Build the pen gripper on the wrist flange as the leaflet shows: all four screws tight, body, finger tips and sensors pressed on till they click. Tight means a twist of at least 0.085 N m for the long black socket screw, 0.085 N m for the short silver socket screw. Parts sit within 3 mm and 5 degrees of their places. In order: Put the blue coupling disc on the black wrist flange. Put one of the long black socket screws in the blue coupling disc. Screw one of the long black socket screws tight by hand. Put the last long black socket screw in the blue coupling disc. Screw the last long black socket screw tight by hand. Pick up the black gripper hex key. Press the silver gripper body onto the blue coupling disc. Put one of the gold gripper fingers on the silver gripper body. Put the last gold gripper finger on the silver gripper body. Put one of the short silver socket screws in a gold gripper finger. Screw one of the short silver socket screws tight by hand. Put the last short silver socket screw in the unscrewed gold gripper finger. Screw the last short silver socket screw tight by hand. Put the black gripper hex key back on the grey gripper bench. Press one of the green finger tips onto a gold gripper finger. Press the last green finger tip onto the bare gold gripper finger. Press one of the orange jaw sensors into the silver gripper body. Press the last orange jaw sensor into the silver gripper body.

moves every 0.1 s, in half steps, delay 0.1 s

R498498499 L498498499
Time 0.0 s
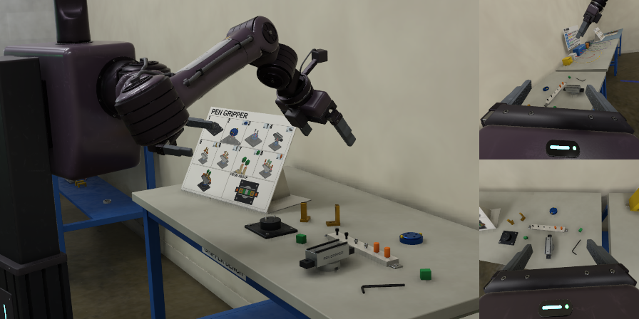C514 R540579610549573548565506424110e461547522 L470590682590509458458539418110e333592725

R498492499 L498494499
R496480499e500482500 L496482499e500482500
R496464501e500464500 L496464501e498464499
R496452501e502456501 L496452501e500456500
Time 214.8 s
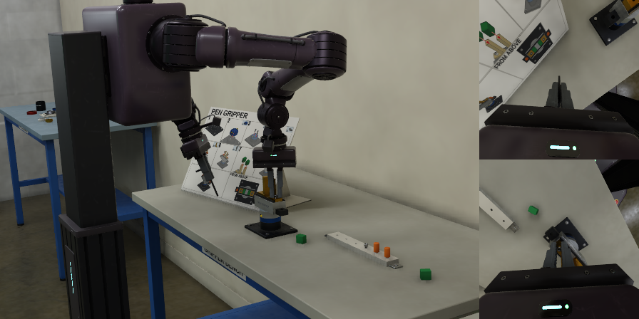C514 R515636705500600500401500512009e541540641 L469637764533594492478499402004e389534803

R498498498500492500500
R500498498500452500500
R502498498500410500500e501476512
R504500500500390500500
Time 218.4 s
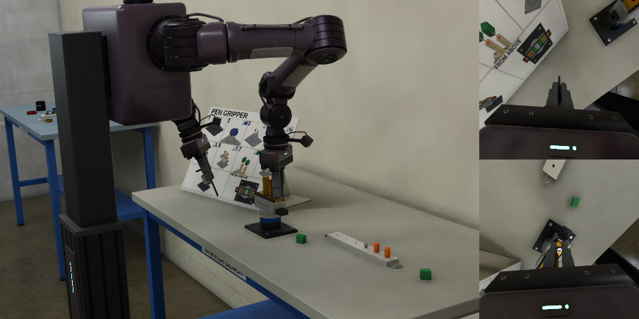C514 R516636705500600499458500409009e541531646 L469637764533594492478499402004e389534803

R498498498502508500500
R496498496502548500500
R497498494500590500500e501518490
R495498493500608500500
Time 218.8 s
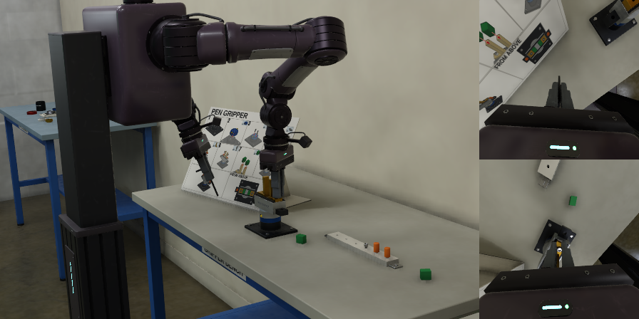C514 R516636705500600500444500417009e541532644 L469637764533594492478499402004e389534803

R494498495500612500500
R494498495500612500500
R494498497500604500500e498520496
R496498498500566500500
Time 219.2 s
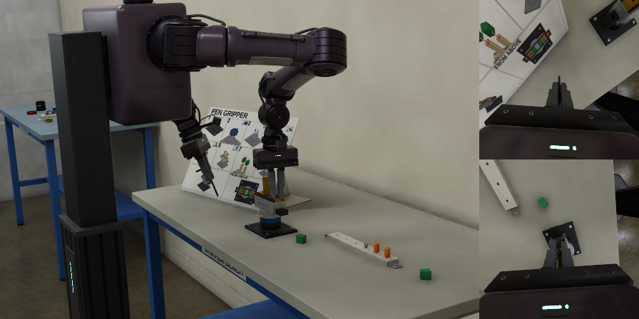C514 R515636704500600500401500487009e541538642 L469637764533594492478499402004e388534803

hold
hold
R500498498500500500500
R500498498500500500514
R500498498500500500507
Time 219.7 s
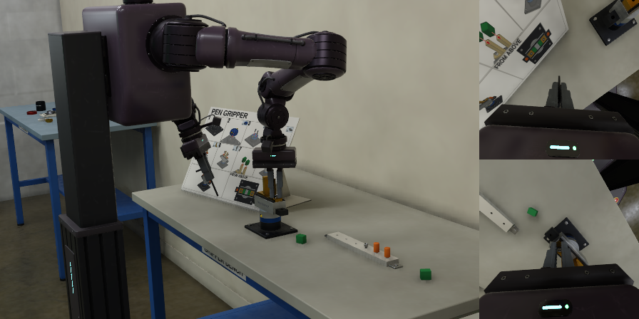C514 R515636704500600500401500516009e541540642 L469637764533594492478499402004e388534803

hold
hold
R498500496500492500500
R500500496500452500500
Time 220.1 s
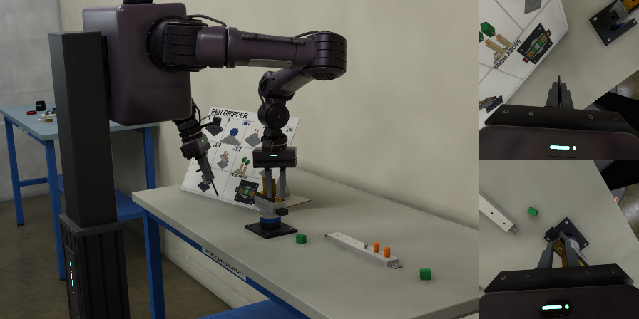C514 R515636704500600500401500515020e541539642 L469637764533594492478499402004e388534803

R502498498502410500500
R504498500502392500500e501474510
R504500500500388500500
R504498500500388500500
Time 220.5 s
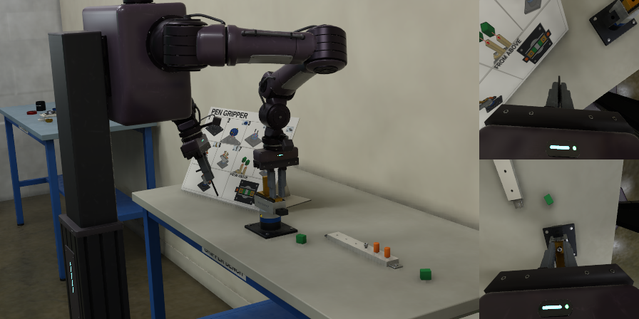C514 R516636705500600500413500450016e541536643 L469637764533594492478499402004e389534803

R502498500500396500484e498472518
R500498500500436500500
R500498498500478500500
hold
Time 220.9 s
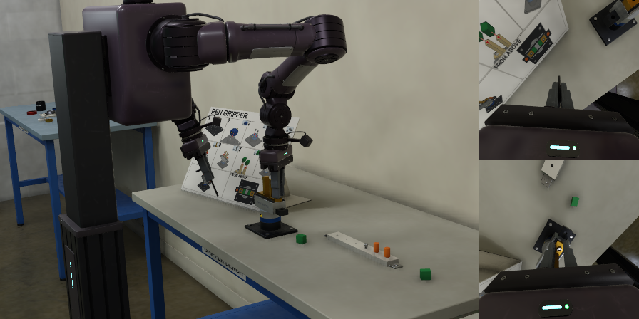C514 R516636705500600499457500410016e541531646 L469637764533594492478499402004e389534803

hold
hold
R498500496502508500500
R498500496500548498500
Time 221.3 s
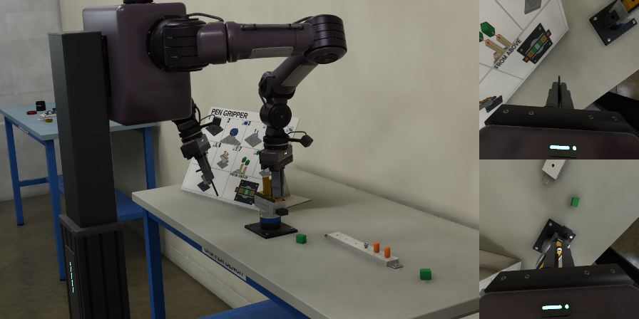C514 R516636705500600500457500410009e541531646 L469637764533594492478499402004e389534803

R497500494500590500500
R495500493500608500500e501524486
R495500493500612500500
R494500495500612500500
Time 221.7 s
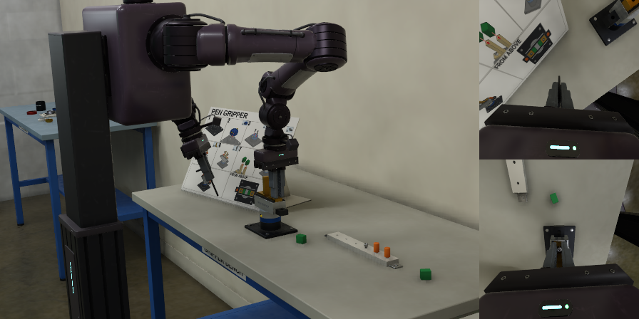C514 R516636705500600500415500447009e541535643 L469637764533594492478499402004e389534803

R494500497500604500514
R496500498500564500507e498514500
R498500498500522500500
hold
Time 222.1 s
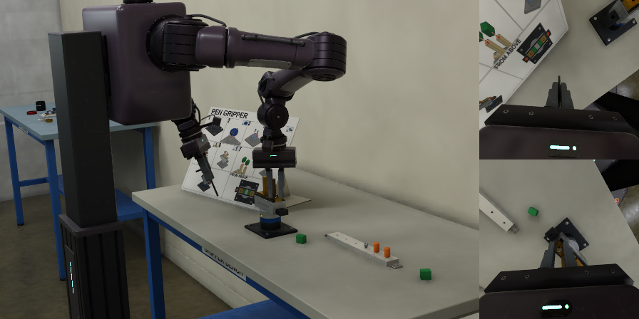C514 R515636704501600500401501516022e541540642 L469637764533594492478499402004e389534803

hold
hold
R498498498500492500500
R500498496500452500500
R504500496500410500500e504476504
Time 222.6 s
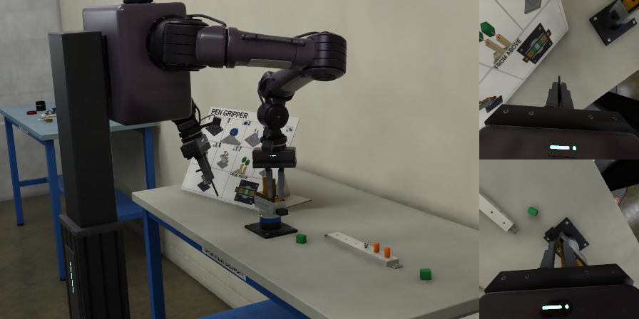C514 R515636704500600500401500515016e541540642 L469637764533594492478499402004e389534803

R504500498500392500500
R504498500500388500500
R504498502500388500500e501470514
R504498502502396500484
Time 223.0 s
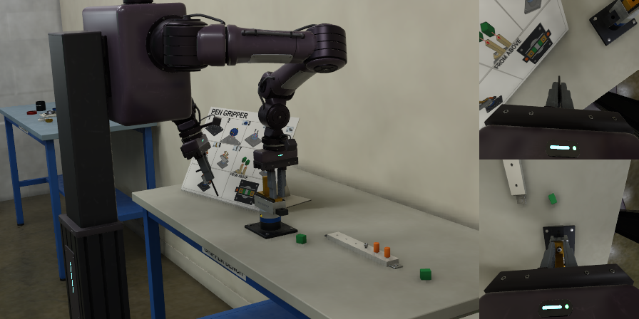C514 R516636705500600500419500441016e541535644 L469637764533594492478499402004e388534803

R502498500500436500500
R500498498500478500500
hold
hold
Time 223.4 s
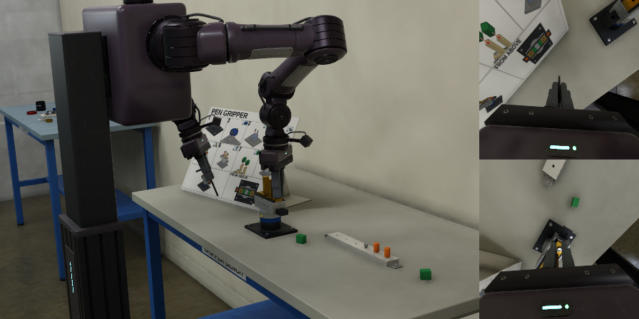C514 R516636705500600500458500409009e541531646 L469637764533594492478499402004e388534803

hold
R498500496500508500500
R496500496500548500500
R497500494500590500500e501520490
